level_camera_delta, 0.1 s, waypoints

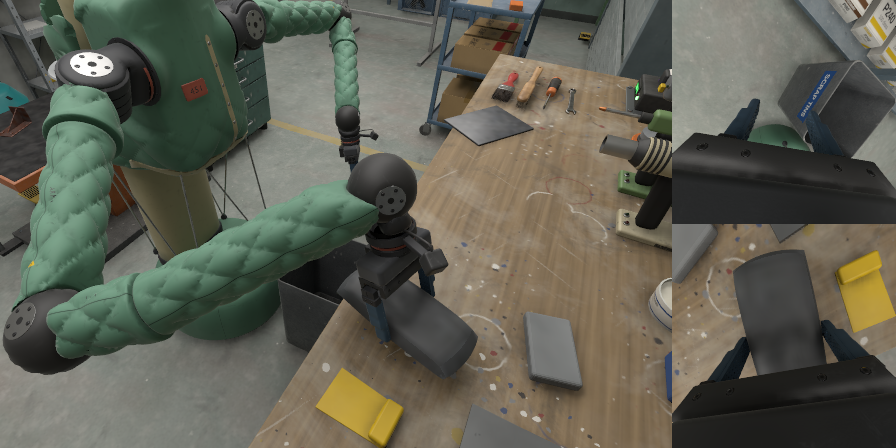R 114 509 340, 24 94 -25, -71 0 -70, 99. L 84 878 1172, 17 95 -25, -12 -23 -97, 66. Camera 1432, 1 69 72, 100 -1 0

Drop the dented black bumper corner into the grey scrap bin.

R490497509501500500490 L500500501500501500500
